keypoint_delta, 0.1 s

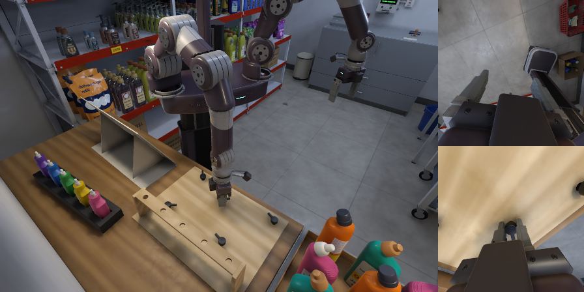R 14 737 572, 0 100 0, -19 0 98, 24. L 516 467 900, 0 100 0, -93 0 -36, 94. Base. Camera 762, 0 64 77, 100 -1 0

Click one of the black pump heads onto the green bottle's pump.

R499494500496499522504500477 L500500500500500500500500500 B500500500
